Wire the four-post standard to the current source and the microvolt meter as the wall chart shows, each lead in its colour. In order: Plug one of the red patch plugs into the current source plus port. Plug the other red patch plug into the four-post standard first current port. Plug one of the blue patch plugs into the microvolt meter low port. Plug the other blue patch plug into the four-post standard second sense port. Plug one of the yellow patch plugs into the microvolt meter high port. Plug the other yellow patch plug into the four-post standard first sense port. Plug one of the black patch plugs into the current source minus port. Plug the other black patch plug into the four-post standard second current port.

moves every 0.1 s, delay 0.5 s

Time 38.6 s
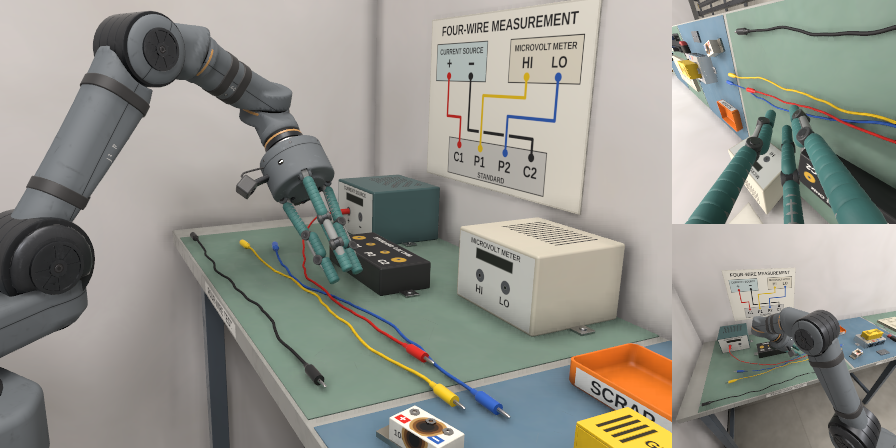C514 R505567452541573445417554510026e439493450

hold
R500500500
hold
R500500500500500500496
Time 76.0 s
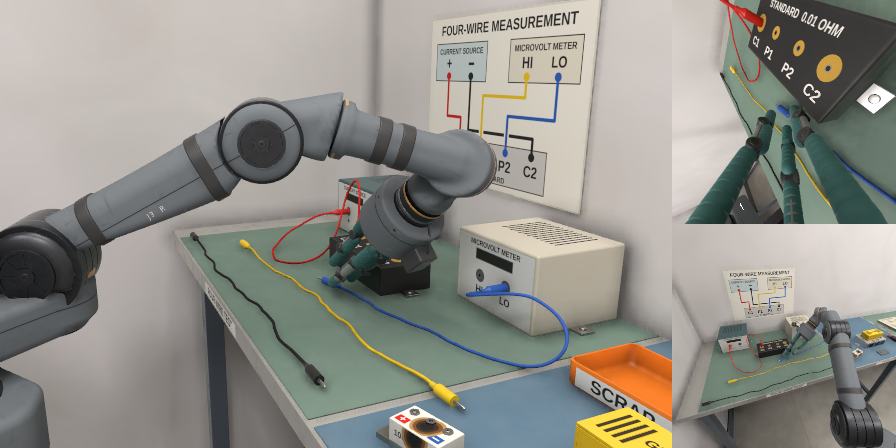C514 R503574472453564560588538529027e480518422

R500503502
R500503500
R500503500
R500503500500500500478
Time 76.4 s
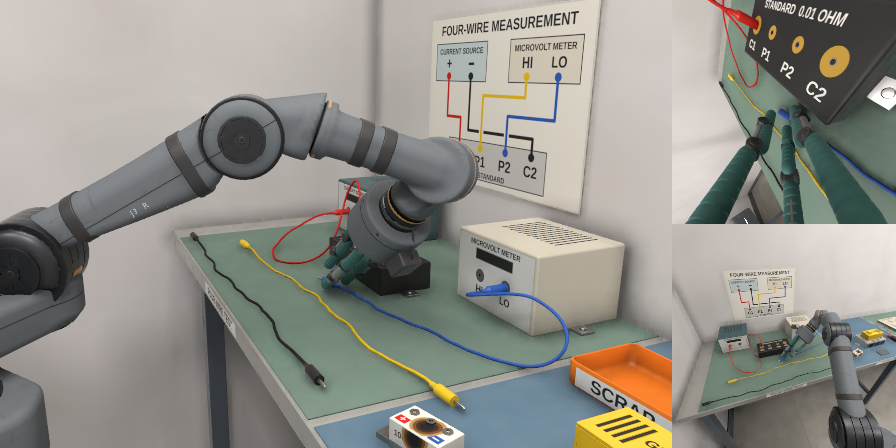C514 R501576475457564564590539521027e475517423

R499504500
hold
hold
hold
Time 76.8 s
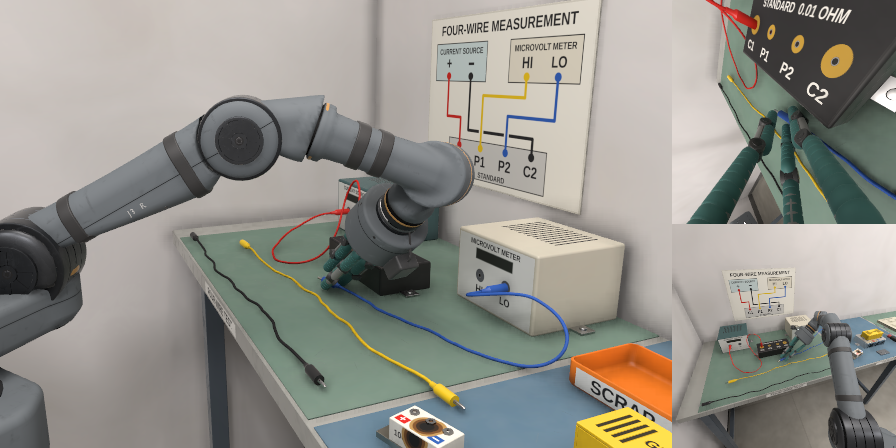C514 R501577476458564564590539521022e474517424

R499501500
R499500500
R500496499
R501490498
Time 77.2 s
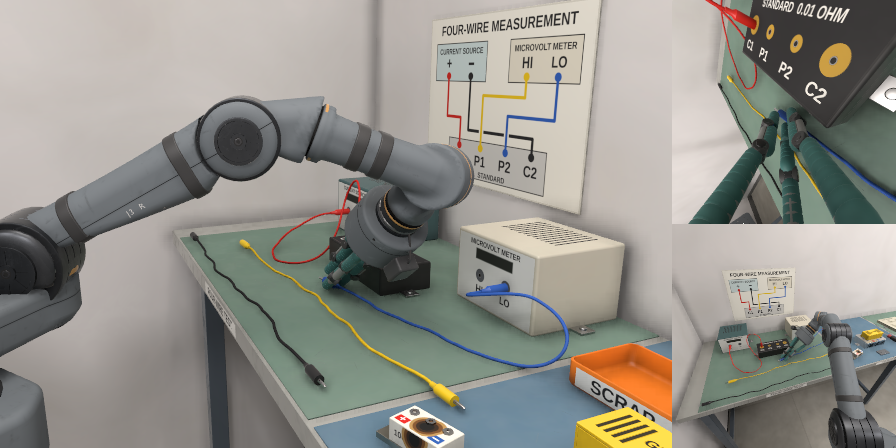C514 R501577475458564564590538521015e474517424

R503485496
R505484494
R505487493500500500500
R504491494
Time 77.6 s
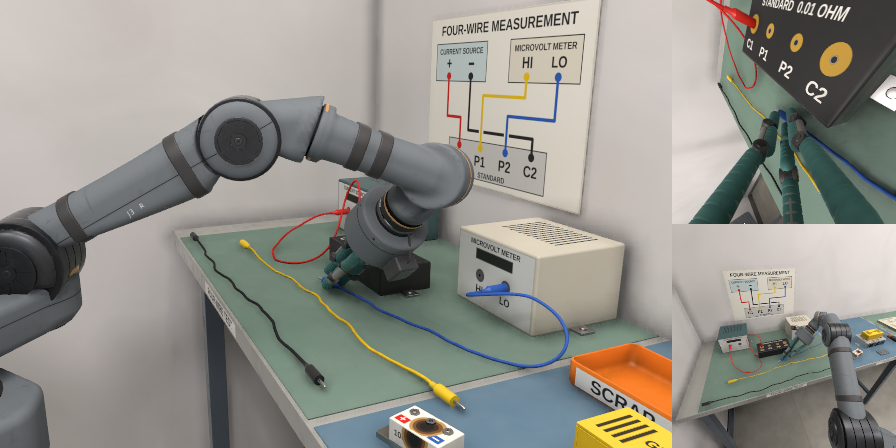C514 R500577475457564564590539521014e474517424

R501495497
hold
hold
R502496500499499498500
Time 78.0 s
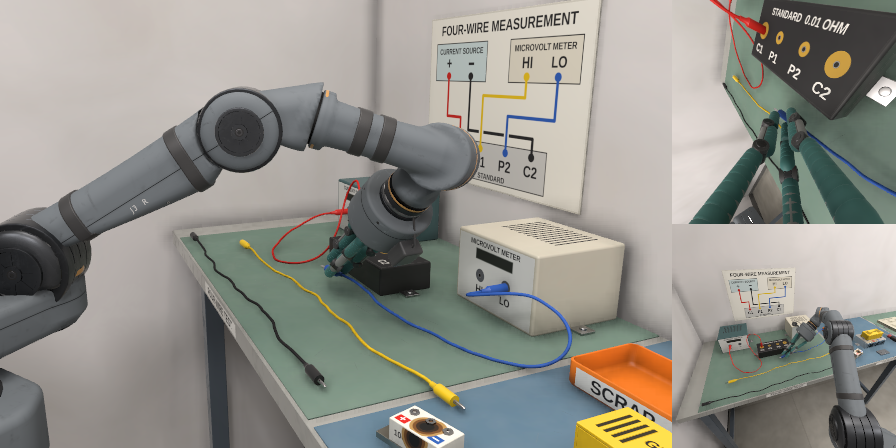C514 R502571473458565564590539520014e475514423

R504490500497498495500
R506486501493496489500
R507485504490493484500
R508484508487491480500
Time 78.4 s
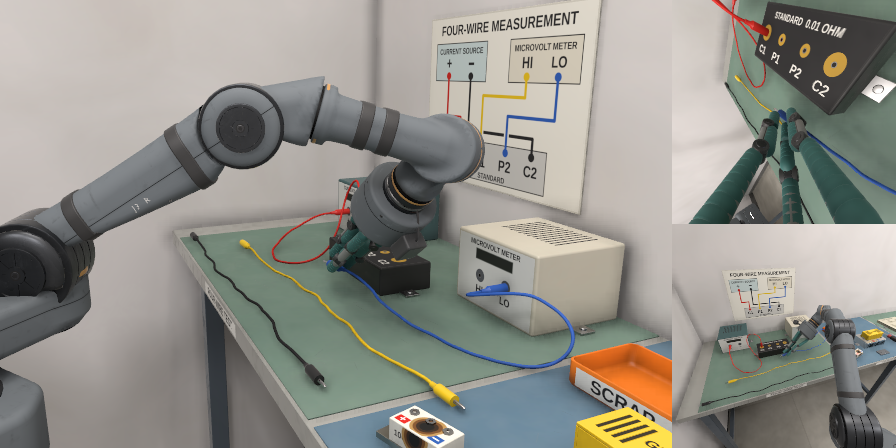C514 R503569472458565564590539521014e475513421

R510483510485490477500
R509483511485490476500
R509484512485490476500
R509485512485491476500
